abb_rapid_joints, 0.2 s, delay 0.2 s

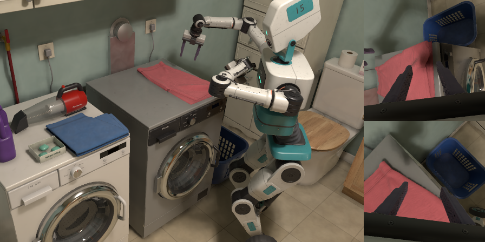R joints 119 67 -114 88 -95 90 -67, 502 -507 964, 15 -25 -96, -98 7 -17, 78. L joints 94 -5 -90 117 56 -65 -5, 286 -230 948, 27 -62 -73, -60 49 -63, 58. Torso joints 303. Base. Camera 508 1673 1937, 0 -83 -56, -100 -5 8
T_ROB_R: MoveAbsJ [119.5,67.1,-114.1,87.6,-95.5,90.0,-67.1], vmax, fine, tool0;
T_ROB_R: g_MoveTo 77.6;
T_ROB_L: MoveAbsJ [94.1,-4.6,-90.3,117.1,55.6,-65.2,-4.5], vmax, fine, tool0;
T_ROB_L: g_MoveTo 57.6;
Set_torso [303.3];
Set_base [0.0,0.0,0.0];

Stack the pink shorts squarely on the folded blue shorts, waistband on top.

T_ROB_R: MoveAbsJ [119.6,67.5,-112.3,88.5,-90.2,94.5,-53.0], vmax, fine, tool0;
T_ROB_R: g_MoveTo 80.6;
T_ROB_L: MoveAbsJ [99.1,-2.6,-86.2,108.8,74.6,-69.5,-18.2], vmax, fine, tool0;
T_ROB_L: g_MoveTo 67.6;
Set_base [0.1,0.0,0.0];
